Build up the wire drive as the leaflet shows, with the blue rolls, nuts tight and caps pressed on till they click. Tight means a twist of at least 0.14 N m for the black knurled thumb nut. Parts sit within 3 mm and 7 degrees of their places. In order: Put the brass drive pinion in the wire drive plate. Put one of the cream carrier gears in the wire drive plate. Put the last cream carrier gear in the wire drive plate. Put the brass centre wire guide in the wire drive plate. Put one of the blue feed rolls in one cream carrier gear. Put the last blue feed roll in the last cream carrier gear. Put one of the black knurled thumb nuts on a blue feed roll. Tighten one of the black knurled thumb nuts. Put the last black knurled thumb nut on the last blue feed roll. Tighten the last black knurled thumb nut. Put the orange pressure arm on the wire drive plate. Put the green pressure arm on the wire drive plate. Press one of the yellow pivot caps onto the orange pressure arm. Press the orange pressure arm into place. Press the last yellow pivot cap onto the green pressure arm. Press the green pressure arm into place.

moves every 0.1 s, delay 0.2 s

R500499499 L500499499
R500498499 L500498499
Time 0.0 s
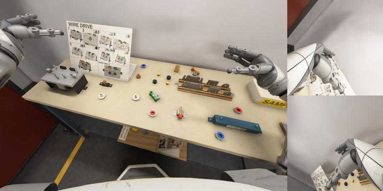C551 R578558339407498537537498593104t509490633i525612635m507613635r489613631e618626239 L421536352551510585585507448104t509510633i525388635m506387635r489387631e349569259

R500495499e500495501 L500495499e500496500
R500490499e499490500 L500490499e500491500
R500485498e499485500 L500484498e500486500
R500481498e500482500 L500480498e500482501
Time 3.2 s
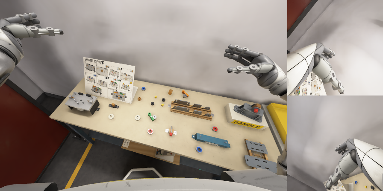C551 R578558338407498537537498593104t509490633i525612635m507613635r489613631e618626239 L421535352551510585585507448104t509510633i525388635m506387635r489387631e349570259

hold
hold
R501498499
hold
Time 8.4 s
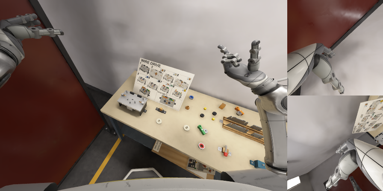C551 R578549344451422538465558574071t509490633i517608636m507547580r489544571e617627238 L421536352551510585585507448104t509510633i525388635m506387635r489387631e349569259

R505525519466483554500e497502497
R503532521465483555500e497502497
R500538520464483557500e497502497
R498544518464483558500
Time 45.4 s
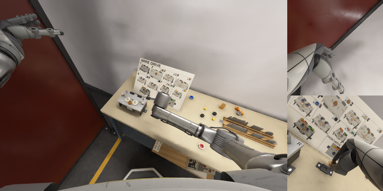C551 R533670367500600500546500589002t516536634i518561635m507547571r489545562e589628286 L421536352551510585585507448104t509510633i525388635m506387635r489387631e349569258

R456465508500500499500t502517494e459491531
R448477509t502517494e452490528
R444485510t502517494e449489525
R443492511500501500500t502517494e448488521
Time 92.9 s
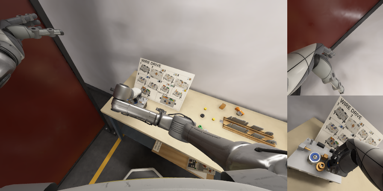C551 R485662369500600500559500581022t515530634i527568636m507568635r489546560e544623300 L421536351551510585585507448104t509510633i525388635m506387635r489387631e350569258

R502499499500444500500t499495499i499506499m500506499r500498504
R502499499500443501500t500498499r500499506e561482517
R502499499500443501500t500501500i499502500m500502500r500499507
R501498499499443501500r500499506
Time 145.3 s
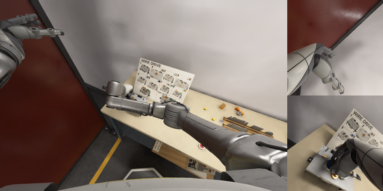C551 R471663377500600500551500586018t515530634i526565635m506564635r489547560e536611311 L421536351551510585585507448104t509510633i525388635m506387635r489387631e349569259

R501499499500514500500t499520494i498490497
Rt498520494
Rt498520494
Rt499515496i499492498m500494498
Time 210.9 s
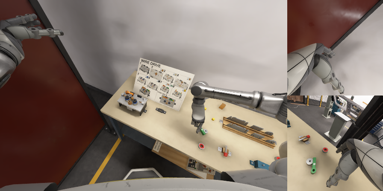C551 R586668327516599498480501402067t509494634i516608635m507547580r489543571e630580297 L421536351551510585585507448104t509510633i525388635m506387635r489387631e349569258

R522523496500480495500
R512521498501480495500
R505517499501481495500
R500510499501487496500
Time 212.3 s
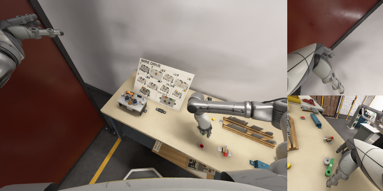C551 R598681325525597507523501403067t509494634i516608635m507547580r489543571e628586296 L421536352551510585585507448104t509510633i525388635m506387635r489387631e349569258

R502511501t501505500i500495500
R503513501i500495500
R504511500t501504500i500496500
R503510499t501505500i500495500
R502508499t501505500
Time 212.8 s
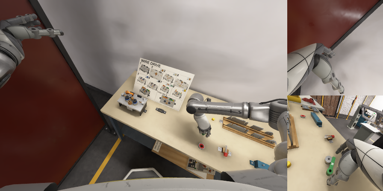C551 R599684326525597507523501403060t510498634i517603636m507547580r489543571e627588296 L421536352551510585585507448104t509510633i525388635m506387635r489387631e349569258

R501505500t501505500i500496500
Rt501505500i500496500
R501501499t501505500i500495500
R501502499t501505500i500496500
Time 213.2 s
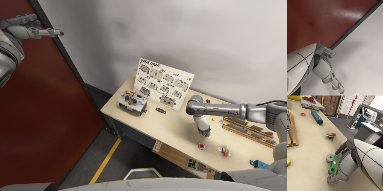C551 R600688326525597507523501403052t511504634i517597636m507547580r489543571e626590296 L421536351551510585585507448104t509510633i525388635m506387635r489387631e349569258

Rt501505500i500495500
Rt501504500i500495500
Rt500501500i500499500
Rt500507500i500493500m500500499r500500499
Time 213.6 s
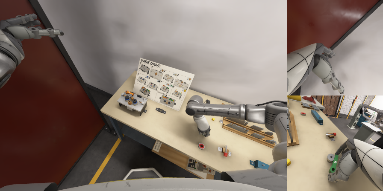C551 R600689326525597507523501403044t512510634i517592636m507547580r489543571e626590296 L421536351551510585585507448104t509510633i525388635m506387635r489387631e349569258

Rt501514499i501487499m500500496r500500497
Rt501518499i501482499
Rt500517499m500500496r500500497
Rt501518498i501482498m500500497r500500497
Rt501518498m500500497r500500497
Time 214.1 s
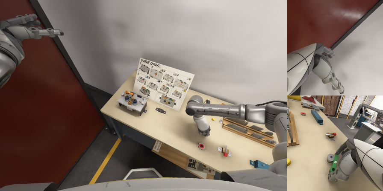C551 R600689326525597507523501403041t512512634i517591635m507547577r489543569e626590296 L421536352551510585585507448104t509510633i525388635m506387635r489387631e349569258

Rt501518498m500500497r500500497
R500497499t501518498m500500497r500501497
R500489499500504500500t501518498m500500497r500501497
R499479500500509500500t501518498m500500497r500501497
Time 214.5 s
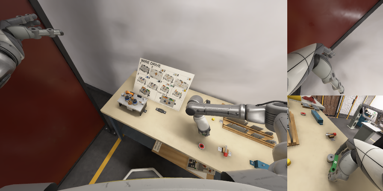C551 R600689326525597507523501403040t512512634i517590635m507547572r489544565e626590296 L421536351551510585585507448104t509510633i525388635m506387635r489387631e349569258

R494470501500514500500t500518498m500501497
R488466501500518501500t500518498r500501498
R480466502500520500500t500518498m500501499
R472469505500521500500t500518498m500501499r500502499
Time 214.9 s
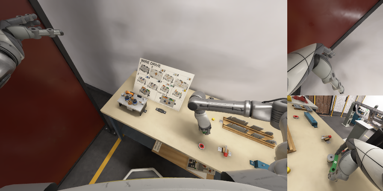C551 R598680326526597504509502400041t512512634i517590635m507548569r489545561e628586296 L421536351551510585585507448104t509510633i525388635m506387635r489387631e349569258

R466473508500521500500t500518498
R464477510499521501500t500518498
R462481512499520501500t500518498e487499516
R461484514500520501500t500518498e485500517
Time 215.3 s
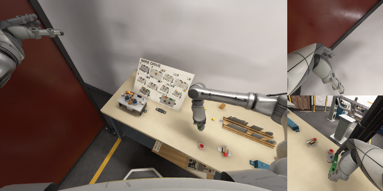C551 R587668329526596497479502402041t512512634i517590635m507549567r489547560e628582298 L421536352551510585585507448104t509510633i525388635m506387635r489387631e349569258

R461486515500521500500t500518498
R461487516500521500500t500518498
R462489516500521501500t500518498
R461490517500521501500t500518498
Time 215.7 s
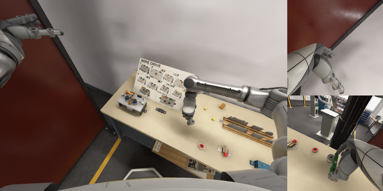C551 R571662334524596489452502412041t512512634i517590635m507549567r489547560e623582304 L421536351551510585585507448104t509510633i525388635m506387635r489387631e349569258

R462491518500521501500t500518498
R462491519501520501500t500518498
R462492519501520500500t500518498
R462492520501520500500t500518498
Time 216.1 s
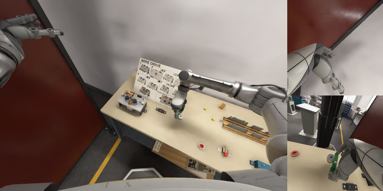C551 R555658342520596482429501430041t512512634i517590635m507549567r489547560e617584309 L421536351551510585585507448104t509510633i525388635m506387635r489387631e349569258

R463494520501521501500t500518498
R463494520501521501500t500518498e484503511
R464494521501520501500t500518498e483502511
R464495522501520501500t500518498e482503510
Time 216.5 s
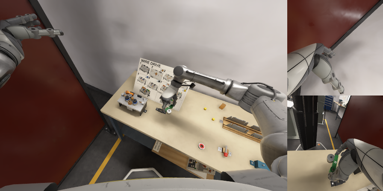C551 R539655350514596477411502454041t512512634i517590635m507549567r489547560e610587313 L421536351551510585585507448104t509510633i525388635m506387635r489387631e349569258

R464496521501521501500t500518498
R464496521501521500500t500518498
R464496522501521500500t500518498
R464497523501521501500t500518498
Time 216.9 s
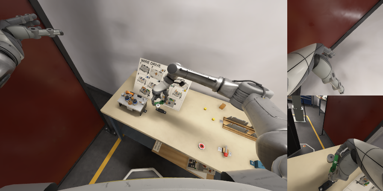C551 R524654359507596474402502481041t512512634i517590635m507549567r489547560e604588317 L421536351551510585585507448104t509510633i525388635m506387635r489387631e349569258

R465498523501520501500t500518498
R465499523501520500500t500518498
R467501522502521500500t499518498
R470502520502521501500t499518498
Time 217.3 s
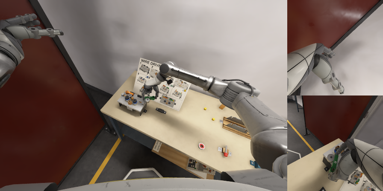C551 R508653369499596473400502509041t512512634i517590635m507549567r489547560e595590320 L421536351551510585585507448104t509510633i525388635m506387635r489387631e349569258

R476504517502521501500t499518498
R481507513502520500500t499518498
R489511508501518500500t499518498e494509497
R495511503501514501500t499518498
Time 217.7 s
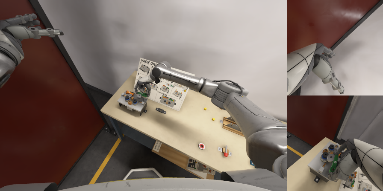C551 R497654376493596474406502535041t512512634i517590635m507549567r489547560e588592322 L421536351551510585585507448104t509510633i525388635m506387635r489387631e349569258

R499508501502509500500t499518498
R501503499t499518498
Rt499518498
Rt499518498
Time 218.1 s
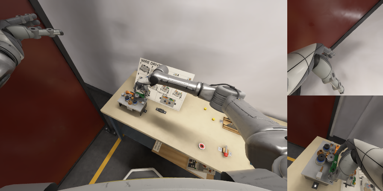C551 R494658379488596477415502553041t512512634i517590635m507549567r489547560e587596320 L421536351551510585585507448104t509510633i525388635m506387635r489387631e349569258

Rt499518498
R501499499500500501500t499518498
R501500499499500501500t499518498
R501501499497500502500t499518498
R500502499497500502500t499518498
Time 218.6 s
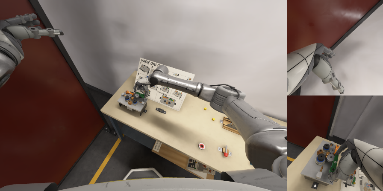C551 R494658379488597477415502553041t512512634i517590635m507549567r489547560e587596320 L421536351551510585585507448104t509510633i525388635m506387635r489387631e349569258

R500503499t499518498
R501504499t499518498
R501505499t499518498
R501507498t499518498
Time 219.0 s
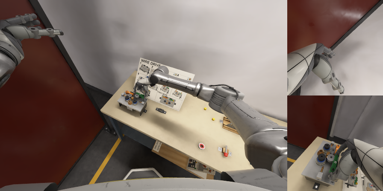C551 R493660379486595474415502553041t512512634i517590635m507549567r489547560e586596320 L421536351551510585585507448104t509510633i525388635m506387635r489387631e349569258

R501509498t499518498
R501510499t499518498
R501511499t499518498
R501510499t499518498
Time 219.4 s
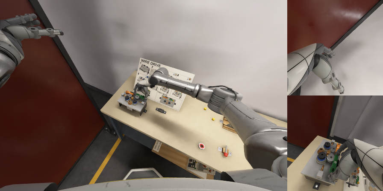C551 R493663379486595474415502553042t512511634i517590635m507549567r489547560e585598320 L421536351551510585585507448104t509510633i525388635m506387635r489387631e349569258

R501506499t499519498
R501503499t499518498
Rt499518498
Rt499519498
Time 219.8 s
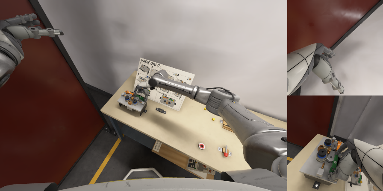C551 R494667379486595474415502553042t512511634i517590635m507549567r489547560e584600319 L421536351551510585585507448104t509510633i525388635m506387635r489387631e349569258

Rt499518498
Rt499518498
Rt499509500i500491500
R501498499t500501500i500500501
Rt500499500i500501500
R501497499
R500496499t500499500i500500499
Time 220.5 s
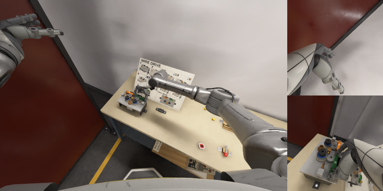C551 R494667379486595474415502553043t512510634i516591636m507549567r489547560e584600319 L421536351551510585585507448104t509510633i525388635m506387635r489387631e349569258

R501493499i500501500
R501491498t499496500i500505500m500500501
R501488498t499495500i500506500m500499506r500498505
R501489499i500504500
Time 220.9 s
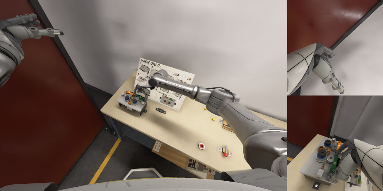C551 R494666379486596474415502553046t512508634i517592635m507549567r489547560e584599319 L421536351551510585585507448104t509510633i525388635m506387635r489387631e349569258

Rt500499500m500500506r500499506
Rm500500506r500499506
Rm500499506r500499505
Rr500499504
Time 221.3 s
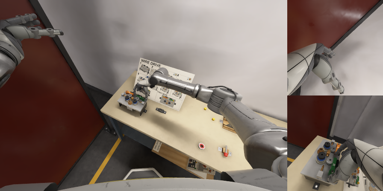C551 R493663379486596474415502553052t511504634i516597635m507548574r489545566e585598320 L421536351551510585585507448104t509510633i525388635m506387635r489387631e349569258

hold
hold
R502498498m500500501
hold
hold
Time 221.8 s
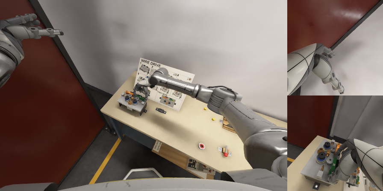C551 R493663379486595474415502553051t511505634i516597635m507547579r489544571e585598320 L421536351551510585585507448104t509510633i525388635m506387635r489387631e349569258

hold
R502488497499503500500t500501500i500498500
R505477494499506500500t501504500i500494500
R517477482498511502500t501507500i500491500
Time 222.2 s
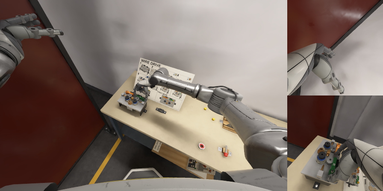C551 R494662379486595474416502554051t511505634i516597635m507547580r489544571e586598319 L421536351551510585585507448104t509510633i525388635m506387635r489387631e349569258

R530486468497516503500t502510500i500490500
R541494461496519503500t502510500i500495500
R545499460497519504500t501503500i500495500
R547504462497519504500t500502500
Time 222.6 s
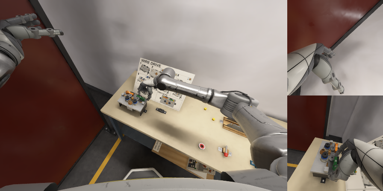C551 R502654370479594474427502568037t512513634i517587635m507547580r489544571e598599313 L421536351551510585585507448104t509510633i525388635m506387635r489387631e349569258

R548506464497519504500t500501500
R550507467497519504500
R552508470497519504500t500499500i500499500
R553509473497519505500t500504499i500493499m500500499r500500499
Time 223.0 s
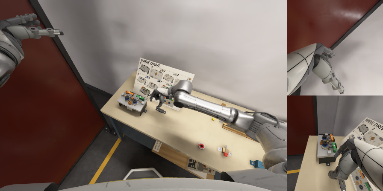C551 R520656356467592479448501585032t513517634i517584635m507547580r489544571e617606292 L421536351551510585585507448104t509510633i525388635m506387635r489387631e349569258

R555509476498519505500t500501500i500499500m499500500r500499500
R557510479498519504500t500502500i500498500
R557511482499519504500i500504500r500500501
R557511487499519504500i500502500e516494448
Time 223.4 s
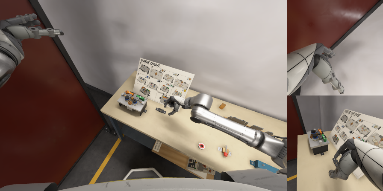C551 R541659346456589486473501596029t513519634i517580635m507547580r489543571e630608267 L421536352551510585585507448104t509510633i525388635m506387635r489387631e349569258

R558511490500519504500e511495452
R558511495500520504500e506497457
R558512498500520505500t500499500e500501461
R557512502501519504500e496505467
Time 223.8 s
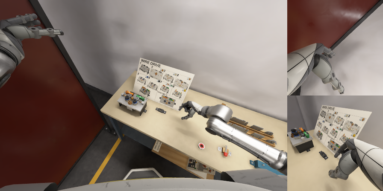C551 R564662342449586498499502600029t513519634i517583635m506547580r489543572e637605246 L421536352551510585585507448104t509510633i525388635m506387635r489387631e349569259

R557514505501520504500e493508473
R556514509502520504500e490512480
R555513512502520504500e486516486
R554514516502520503500
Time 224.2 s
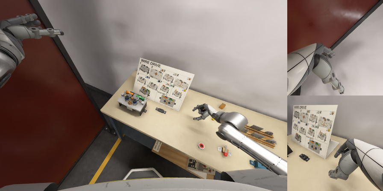C551 R587667344444582514527502596030t513518634i517583635m506547580r489543572e637606232 L421536352551510585585507448104t509510633i525388635m506387635r489387631e349570259

R552515519502520503500
R549517523503520503500
R545518524503520503500
R538518523503520503500
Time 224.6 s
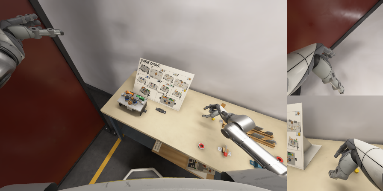C551 R606672351445579529548502588030t513518634i517583635m506547580r489543572e631612229 L421536352551510585585507448104t509510633i525388635m506387635r489387631e349569259

R530519520503520502500
R519519514504521502500
R509518508503520502500
R503512502502513501500
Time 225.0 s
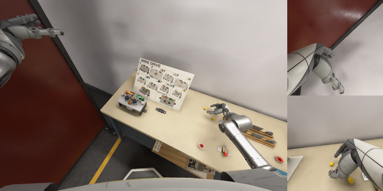C551 R624680362453574548572502569030t513518634i517583635m506547580r489543572e619624234 L421536352551510585585507448104t509510633i525388635m506387635r489387631e349569259

hold
hold
hold
hold
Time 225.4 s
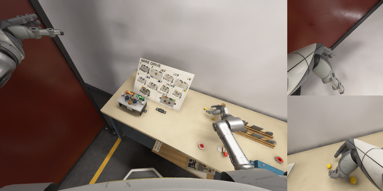C551 R626684364459572556582501558030t513518634i517583635m506547580r489543572e605634236 L421536352551510585585507448104t509510633i525388635m506387635r489387631e349569259

hold
R499500500
hold
hold
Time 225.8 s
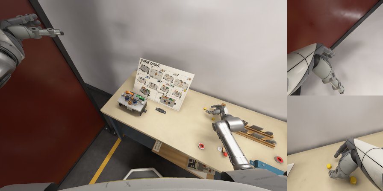C551 R626684364459572556582501558030t513518634i517583635m506547580r489543572e604635236 L421536352551510585585507448104t509510633i525388635m506387635r489387631e349569259

hold
R497504502t501503500i500497500
R494508506t501505500i500496500
R493510507i500496500
R494509507t501504500i500496500
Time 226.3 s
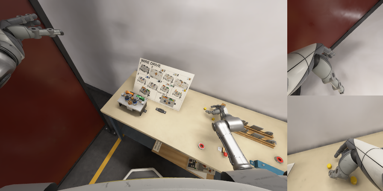C551 R625685365459572556582501558030t513519634i517582635m506547580r489543572e603635237 L421536352551510585585507448104t509510633i525388635m506387635r489387631e349569259

R496508505t500503500i499496500
R497506504t500503500i499496500
R497504503t501503500i500496500
R498502502t501504500i500495500
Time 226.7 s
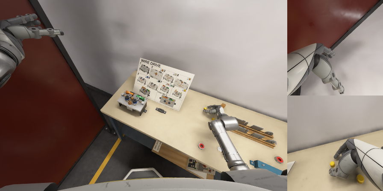C551 R623689368459572556582501558022t514524634i517578635m506547580r489543572e600637241 L421536352551510585585507448104t509510633i525388635m506387635r489387631e349569259

R499501501i500495500
Rt501503500i500495500
Rt501503500i500495500
Rt501504500i500495500
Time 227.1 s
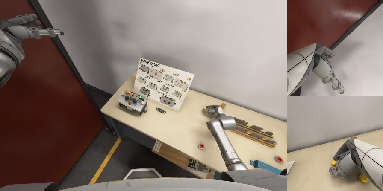C551 R622690369459572556582501558016t515528634i517573635m506547580r489543572e599637242 L421536352551510585585507448104t509510633i525388635m506387635r489387631e349569259

Ri500495500
Rt500504500i500495500
Rt500504500i500495500
Rt501504500i501494500
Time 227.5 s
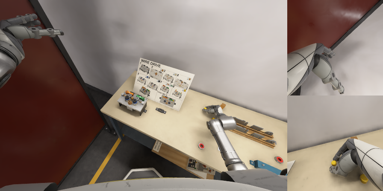C551 R622690369459572556582501558009t515531634i517567636m506547580r489543572e599637243 L421536352551510585585507448104t509510633i525388635m506387635r489387631e349569259

Rt500502500i500496499
Rt501509497i502491496m501500498r500500498
R500498499t501512496i502488495m501500496r500500497
R499488498500498500500t501511497i502491497r500500497
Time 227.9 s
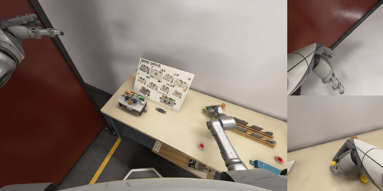C551 R622690369459572556582501558006t516533635i517563636m506547580r489543572e599637243 L421536352551510585585507448104t509510633i525388635m506387635r489387631e349569259

R497476496500496500500t500507498i500494498m500500497r500500497
R489466487500493500500t500508498i500493498m500500497r500500497e528486479
R479463478500490500500t501509498i501491497m500500497r500500497
R468467472500488501500t501511497i502489496m500500497r500500497
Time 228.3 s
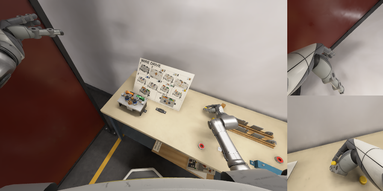C551 R621687368459572556581501559005t516534634i518563635m507547577r489544569e602636240 L421536352551510585585507448104t509510633i525388635m506387635r489387631e349569258

R460472471500488501500t501513496i502487495m500500497r500501497
R454477474500488501500t501515496i502486495m500500497r500501497
R450480478500488501500t501516495i502485495m500500497r500501497
R448482482501488501500t501516495m500500497
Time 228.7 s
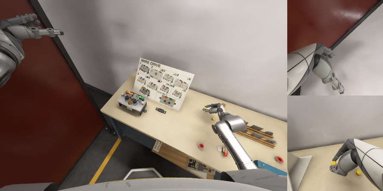C551 R609673358451572549571501570005t516534634i517562635m507547573r489544564e611630228 L421535352551510585585507448104t509510633i525388635m506387635r489387631e349569259

R446485485500488501500t501516495m500501497r500501498
R445487490500488501500t501516495i503485494e501500501
R444487494500488501500t501516495r499502499e499502508
R443488498500488501500t501516495e496504514
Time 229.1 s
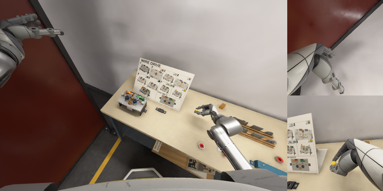C551 R588665350444572540559501581005t516534634i517562635m507548569r489545561e611629221 L421536352551510585585507448104t509510633i525388635m506387635r489387631e349569259

R442489501500488501500t501516495e494506519
R442490505500488500500t501516495e492508525
R443492508500489500500t502516495e491509530
R444492511500489501500t502516495e489509535
